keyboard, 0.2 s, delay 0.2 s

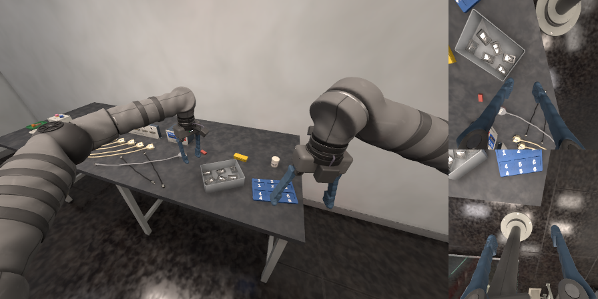R 200 358 257, 0 100 0, 100 0 -6, 124. L -143 450 547, 0 100 -1, -74 -1 -68, 45. Camera 1441, 0 60 80, 100 0 0

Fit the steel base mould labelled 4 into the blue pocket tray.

L> d15 f31 w18 q15 x35
